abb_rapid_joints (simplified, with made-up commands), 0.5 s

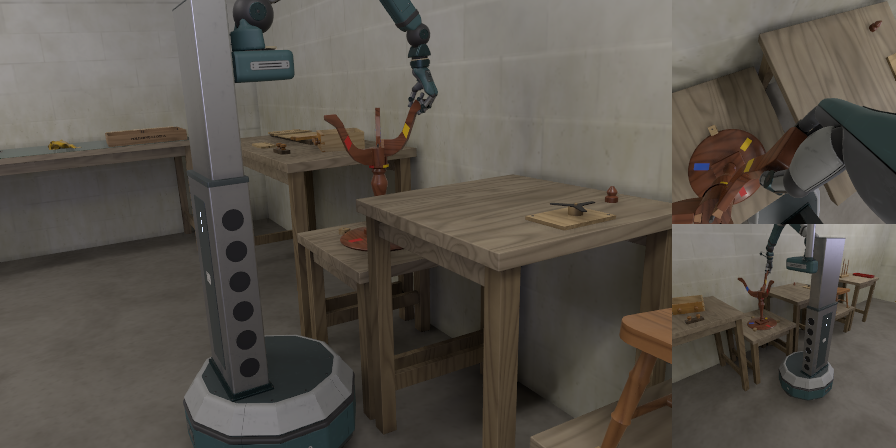R joints 5 51 91 35 63, 606 -8 1045, -19 55 -81, 33 -74 -58, 19, tips 16 20 124, 15 62 125, 7 45 64. Torso joints 868. Base. Camera -468 -1550 1154, 42 87 -26, 89 -45 -6
MoveAbsJ [4.7,50.9,91.1,35.2,63.3], v10, fine, tool0;
g_MoveTo 18.6;
Set_thumb [16.1,20.1,124.3];
Set_index [15.4,62.4,125.0];
Set_middle [6.9,45.0,63.7];
Set_torso [868.2];
Set_base [0.0,0.0,0.0];

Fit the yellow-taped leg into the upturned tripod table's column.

MoveAbsJ [4.7,52.4,90.7,34.1,63.3], v30, fine, tool0;
g_MoveTo 1.1;
Set_thumb [16.0,32.3,122.4];
Set_index [16.4,53.3,122.2];
Set_middle [6.5,43.8,69.4];
